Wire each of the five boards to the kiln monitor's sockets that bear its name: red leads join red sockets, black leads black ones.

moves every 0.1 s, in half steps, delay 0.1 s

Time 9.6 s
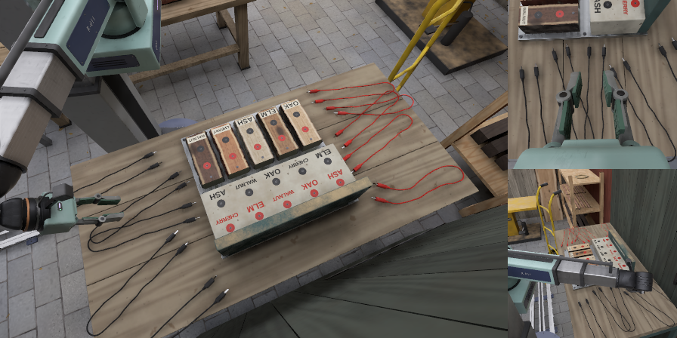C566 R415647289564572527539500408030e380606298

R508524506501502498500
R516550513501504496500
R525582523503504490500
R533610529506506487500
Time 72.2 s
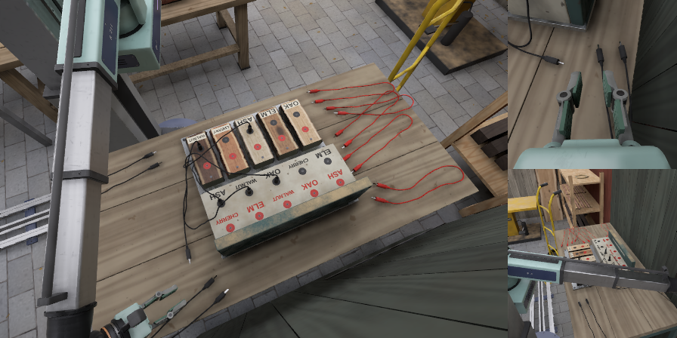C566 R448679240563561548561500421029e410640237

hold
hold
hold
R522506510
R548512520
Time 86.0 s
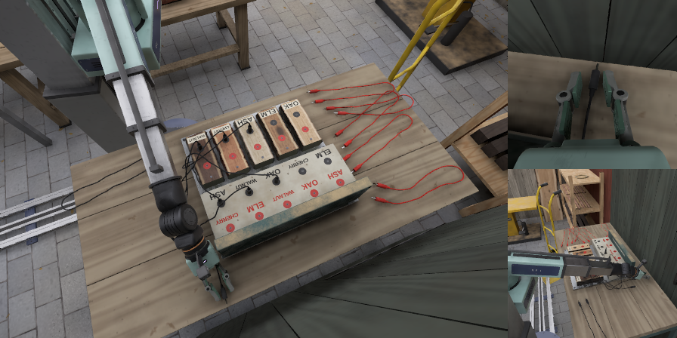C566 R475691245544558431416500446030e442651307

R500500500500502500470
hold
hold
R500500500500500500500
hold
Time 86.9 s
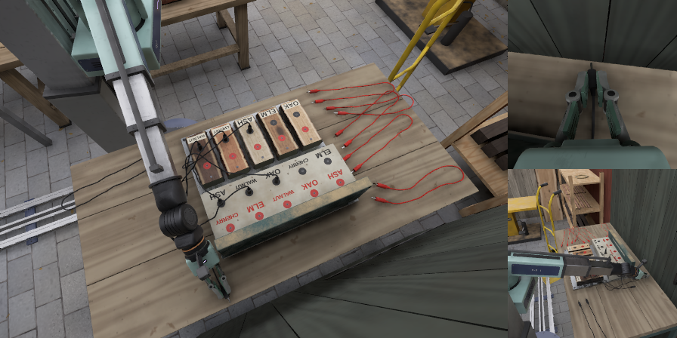C566 R475691245544558431416500446011e442650307

R489406501522472515500
R487384507525468520500
R487372516527464524500
R494370526527464524500
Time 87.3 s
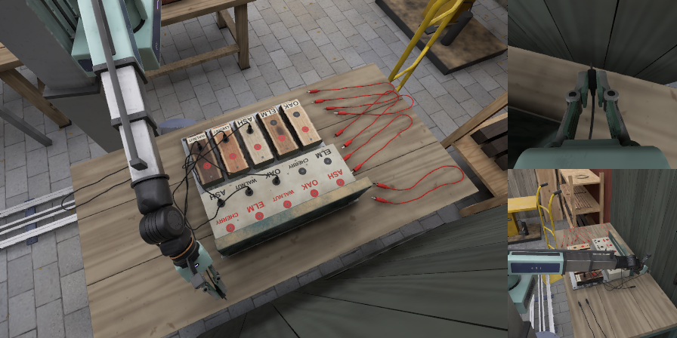C566 R474676246548569446425500434011e439635301

R502372535527464527500
R515376548526464528500
R529382559525464530500
R543388571522464530500
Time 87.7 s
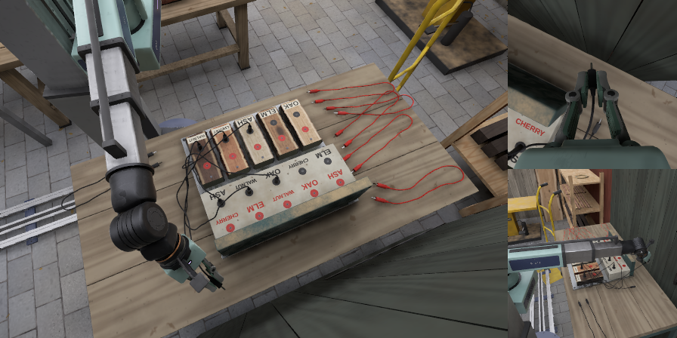C566 R474656252545583466440500420011e440611295

R554396579521464532500
R567406590519464533500
R576418597518466535500
R583428600516468534500
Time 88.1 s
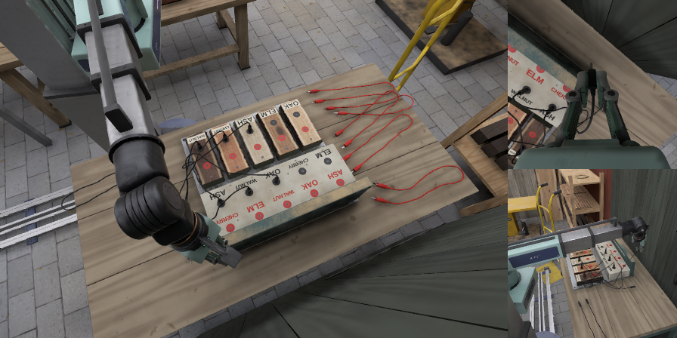C566 R483639265534593483457500410011e451591296

R588438604514468534500
R591450607512468533500
R594460609511470532500
R596470611509470533500
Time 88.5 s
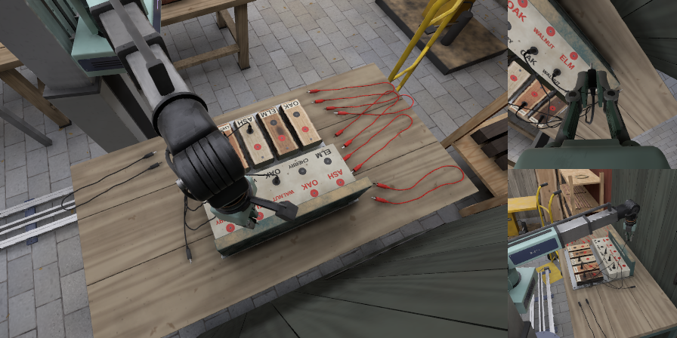C566 R497629282518598495474500404011e471578304

R599478610506470533500
R597492612505468535500
R597504612505468535500
R594520609504468537500
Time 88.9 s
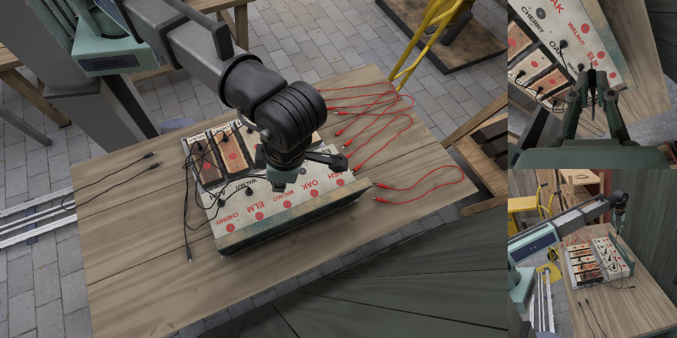C566 R512626300499600499490499400011e493574317

R591534604503468538500
R581550594499466540500
R572566583499466540500
R560586569496466540500
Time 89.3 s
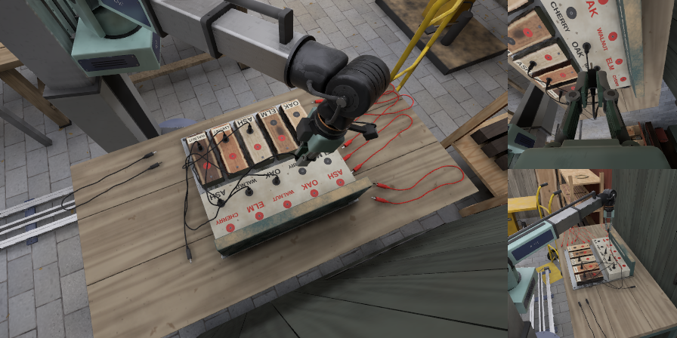C566 R526632316478597498509500400011e517579331

R549602554494468539500
R539618541491468539500
R527632530490468538500
R521626519491472534500
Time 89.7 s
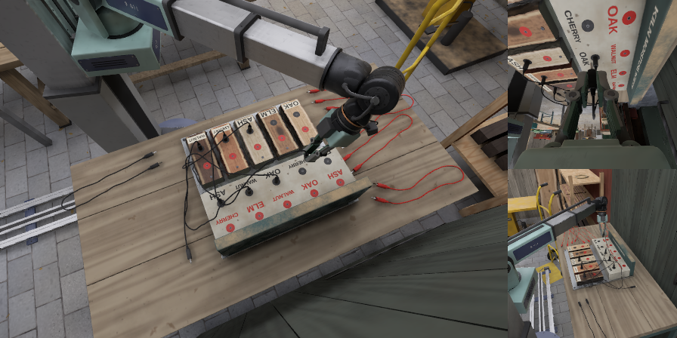C566 R533646324460591490525500403011e535595344

R512604510491478527500
R506570505495486516500
R503538503497492507500
hold
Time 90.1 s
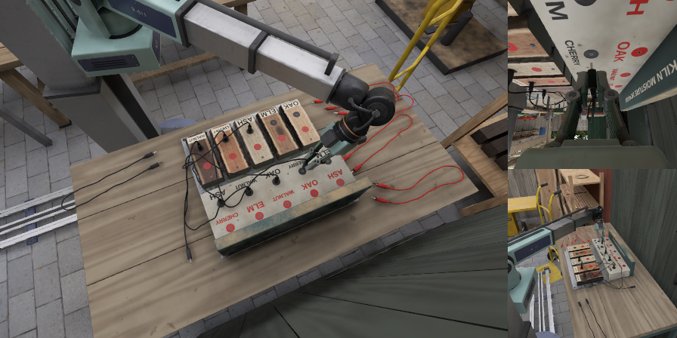C566 R536664327447582479538500408011e543615351

hold
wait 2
R500504500
R500510497
R500520497
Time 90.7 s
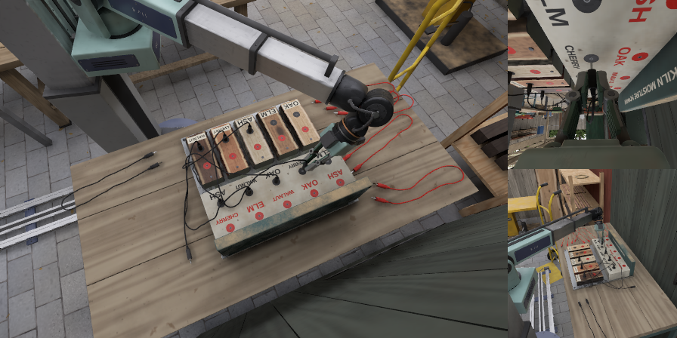C566 R536666327447582478539500408011e544617352

R501526498
R501522498
hold
hold
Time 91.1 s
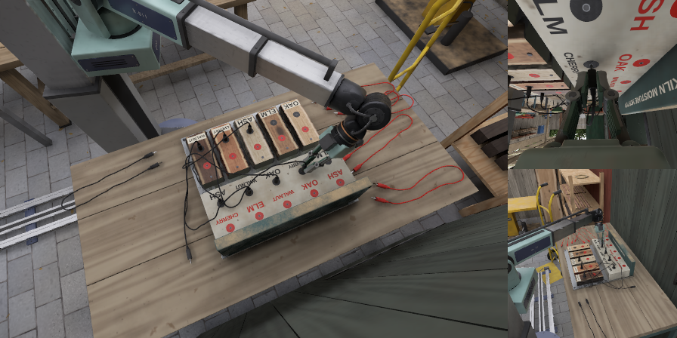C566 R536669327447582478539500408011e544620351

hold
hold
R501516498
R501528498
R501528498
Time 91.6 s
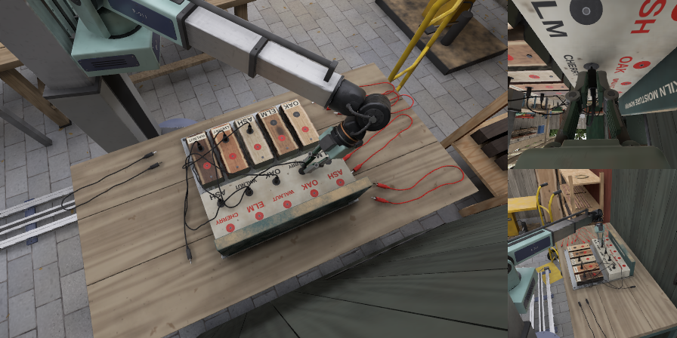C566 R536669327447582478539501408011e544621351

hold
R503510497
R503500497
R503498497
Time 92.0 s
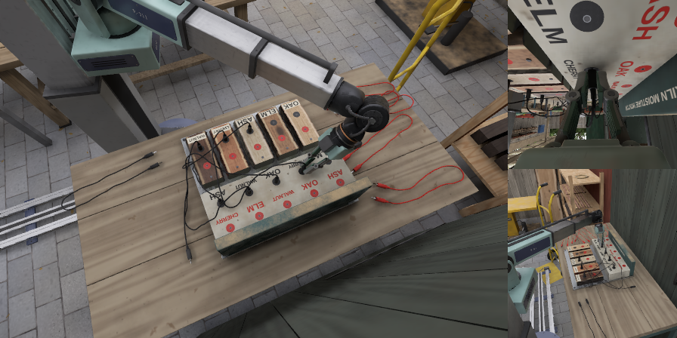C566 R536671327446581478539500408011e545622352

hold
hold
R503498497498500499518
hold
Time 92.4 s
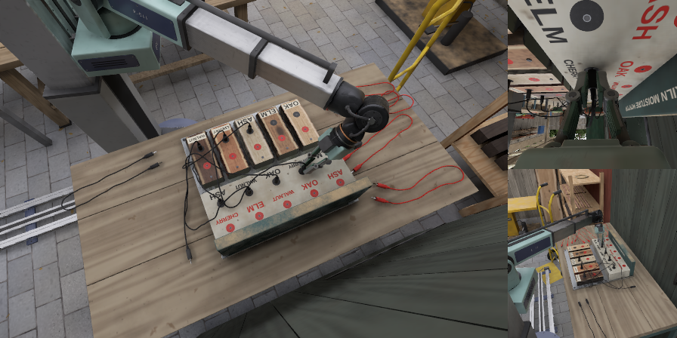C566 R536671327447582478539501408011e544622351

hold
R501498498500500500500
hold
R499500502
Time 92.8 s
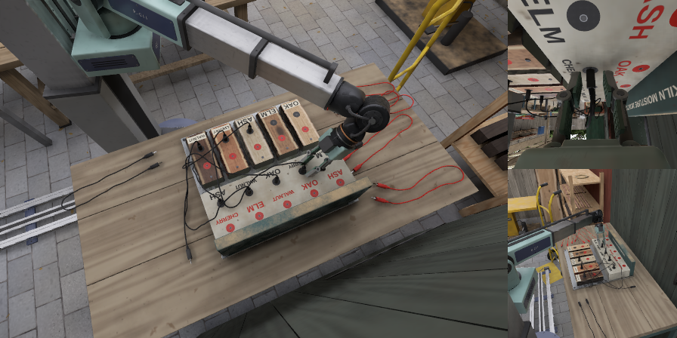C566 R536671327447582478539500408029e544622351

R502498501
R511478506501498496500
R521454512504498488500
R523420519510496478500
R516396525514496467500
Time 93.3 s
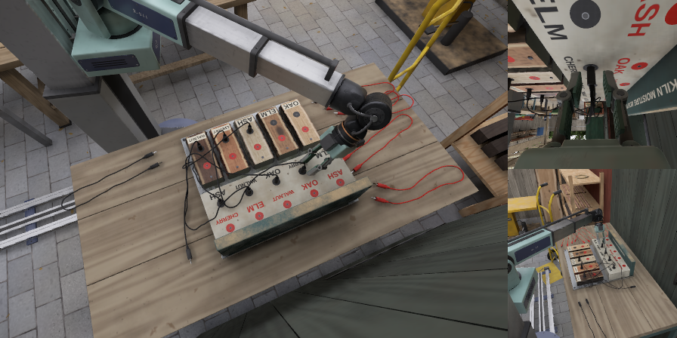C566 R537668327449583478539500408029e544619352

R481392523517494460500
R444404519519494457500
R404428510519494457500
R379450503519494457500
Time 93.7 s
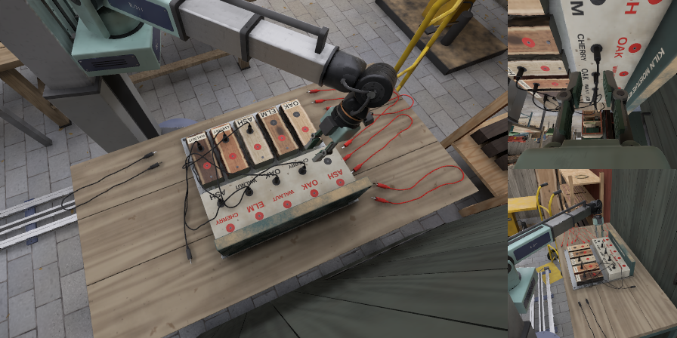C566 R536652331467593485542500409029e533599352

R364470496519494461500
R358484491517496463500
R357496490516496467500
R355504489515496468500
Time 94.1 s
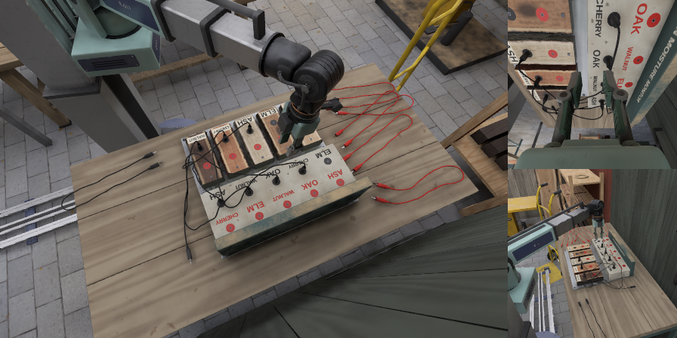C566 R516645330489599495545500411029e502591349

R355508489514496470500
R356512487514496470500
R356516487515498471500
R356520487514498473500
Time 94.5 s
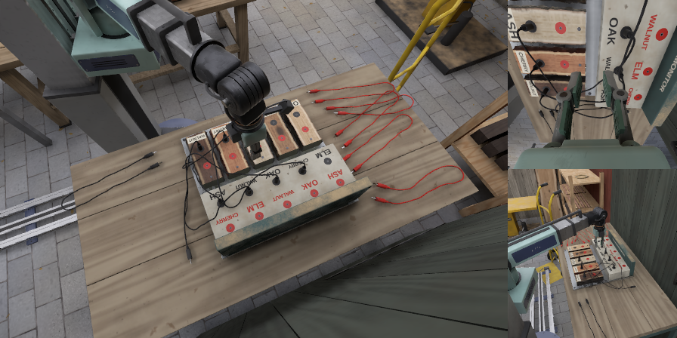C566 R492646328507600504547500412029e472592345

R355524489514498473500
R357526490514498473500
R357528493514496473500
R357530493514496473500
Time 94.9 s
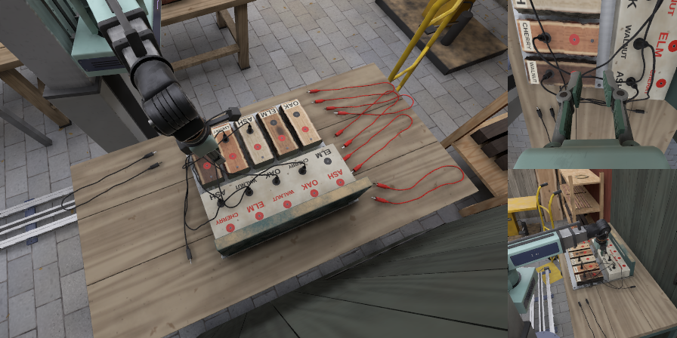C566 R469650326522597512548500412029e444596341

R357534496514496473500
R359538497514498473500
R361542501516498474500
R361544504516498474500
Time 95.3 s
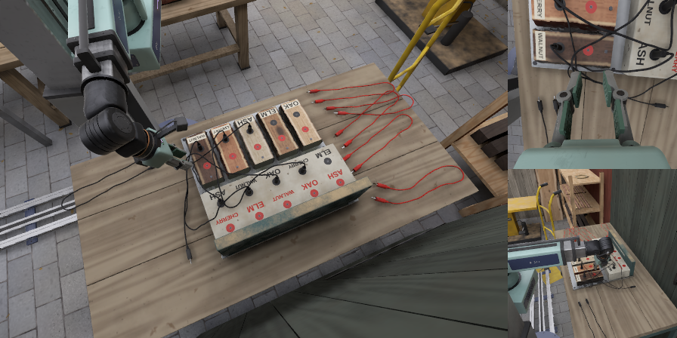C566 R446655324537591521550500413029e419604337

R363548505516498474500
R363552508516498474500
R364556509517498473500
R368562512515498471500
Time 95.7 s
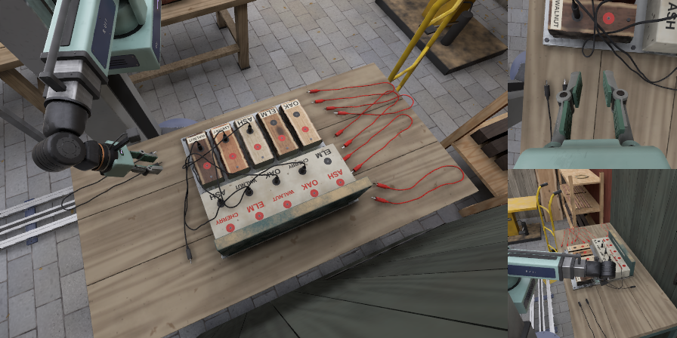C566 R427661325548583528550500413029e395614333

R375570512518498468500
R385574515519496467500
R413568512519496469500
R443556508516498474500
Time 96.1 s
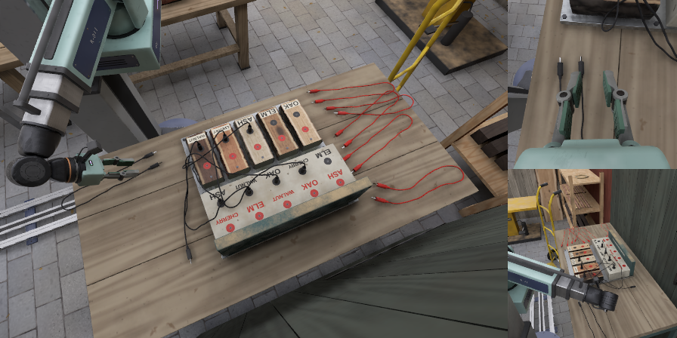C566 R403673326563568537551500414029e372629329

R472536503511498483500
hold
hold
hold
